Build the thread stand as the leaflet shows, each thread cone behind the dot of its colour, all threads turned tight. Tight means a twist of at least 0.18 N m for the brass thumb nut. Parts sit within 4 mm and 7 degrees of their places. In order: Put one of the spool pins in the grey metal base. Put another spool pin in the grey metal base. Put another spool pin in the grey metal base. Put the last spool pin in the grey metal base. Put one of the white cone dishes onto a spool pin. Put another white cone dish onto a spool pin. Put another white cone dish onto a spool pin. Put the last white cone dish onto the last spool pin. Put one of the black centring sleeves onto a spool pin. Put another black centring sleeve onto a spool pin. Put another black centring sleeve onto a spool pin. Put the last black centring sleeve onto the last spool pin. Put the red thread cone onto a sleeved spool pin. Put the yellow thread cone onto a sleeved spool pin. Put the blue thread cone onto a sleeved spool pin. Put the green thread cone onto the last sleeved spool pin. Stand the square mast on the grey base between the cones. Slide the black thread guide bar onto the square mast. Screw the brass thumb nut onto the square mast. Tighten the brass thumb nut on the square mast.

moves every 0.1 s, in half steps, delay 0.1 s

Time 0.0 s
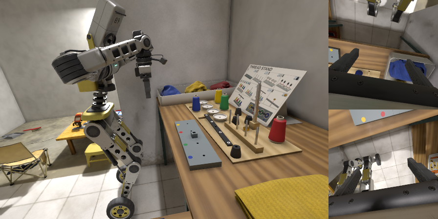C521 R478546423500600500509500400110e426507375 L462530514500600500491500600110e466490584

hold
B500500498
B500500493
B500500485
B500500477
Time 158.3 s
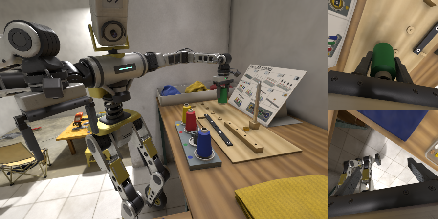C521 R443546325500600500439500421110e372507326 L579573471501600500407501462050e535512526

L444480414
L443482415499502502500
L444480414
L444480414500502500500e529470446
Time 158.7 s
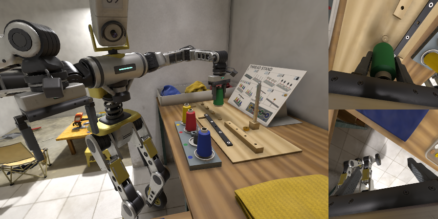C521 R443546325500600500439500421110e372507326 L567569452500600500407500463050e541508517

L444478414
L444478414500502500500
L444480414
L444480414
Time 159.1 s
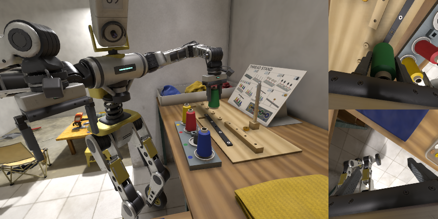C521 R443546325500600500439500421110e372507326 L555564434501600501407501464050e547502502

L444478414499502502500
L443480415e511472415
L444484414
L444488414
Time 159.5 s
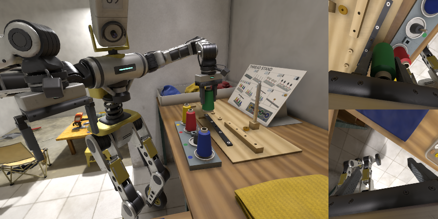C521 R443546325500600500439500421110e372507326 L543560415500600500406500465050e550496484

L444500414500502500500
L447512417
L454520430
L467520449
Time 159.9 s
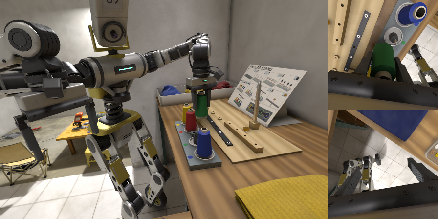C521 R443546325500600500439500421110e372507326 L531561397500600501406500466050e549496464

L483512473
hold
L500500500
hold
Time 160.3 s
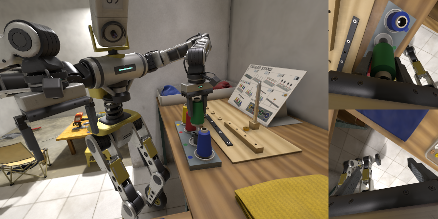C521 R443546325500600500439500421110e372507326 L528563392500600500406500466050e548497460

hold
L502506501
L502514501
L500518500499502502500
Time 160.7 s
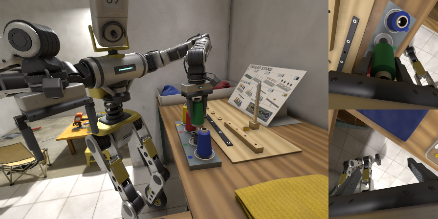C521 R443546325500600500439500421110e372507326 L528565392500600500406500466050e548497460

L500520500
L500530500500500500500e501508496
L500544500e501512493
L500560500
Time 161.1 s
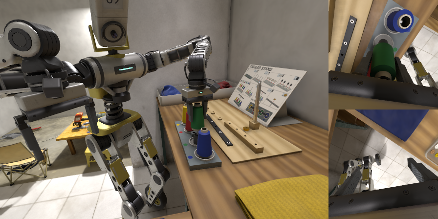C521 R443546325500600500439500421110e372507326 L528571392500600500406500466050e548500459

L500568500
L500562500
L500550500
L500528500
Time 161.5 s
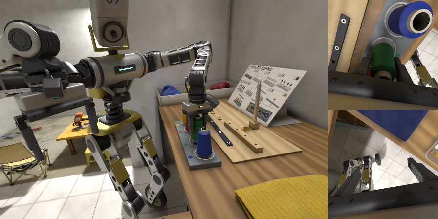C521 R443546325500600500439500421110e372507326 L528584392500600500406500466050e549506457

hold
hold
L500500500500500500514
hold
hold
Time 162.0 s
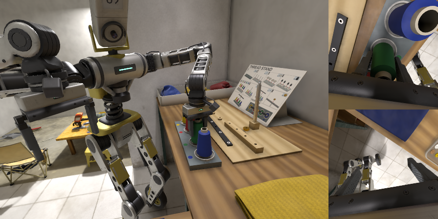C521 R443546325500600500439500421110e372507326 L528585392500600500406500466064e549507457

hold
hold
L500500500
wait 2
L500474500
L500446500
L500422500
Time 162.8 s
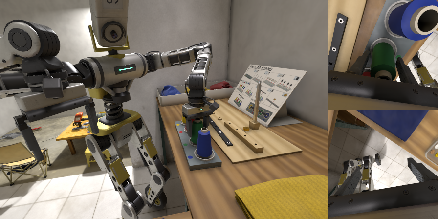C521 R443546325500600500439500421110e372507326 L528582392500600500406500466064e549504458

L500414500
L506410502
L516414506
L540422515500504500500e497464531
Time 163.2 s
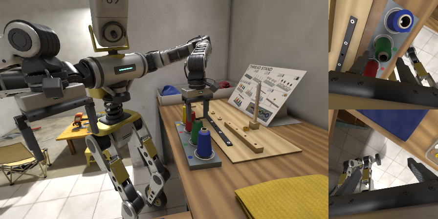C521 R443546325500600500439500421110e372507326 L529563393500600500406500466064e548496462

L562434523500506500500
L579448530500506500500
L588460532500506500480
L592464533500508500500
